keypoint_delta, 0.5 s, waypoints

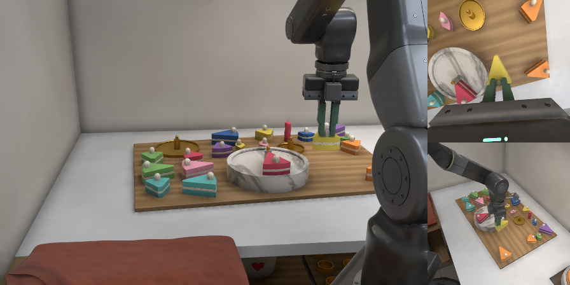R 248 342 1024, 0 100 0, 100 0 -6, 13. Base. Camera 462, 0 34 94, 100 0 0

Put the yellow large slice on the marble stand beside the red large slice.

R441476465518501482480501514 B500500500
